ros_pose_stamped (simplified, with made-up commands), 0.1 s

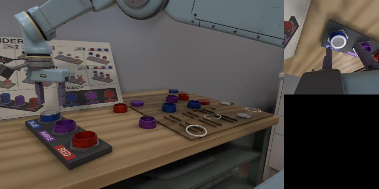R 645 403 76, 0 1 -100, -66 -75 0, 53. Base. Camera 73 430 206, 83 -51 -21, -52 -85 2
pose: {position: {x: 0.6451, y: 0.4031, z: 0.0755}, orientation: {x: -0.935, y: 0.355, z: 0.003, w: 0.002}}
gripper: {position: 0.0534}
base: {forward: 0.0000, left: 0.0000, turn_left: 0.000}

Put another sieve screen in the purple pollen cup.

pose: {position: {x: 0.6324, y: 0.3729, z: 0.1014}, orientation: {x: -0.936, y: 0.353, z: 0.003, w: 0.001}}
base: {forward: 0.0000, left: -0.0001, turn_left: 0.000}
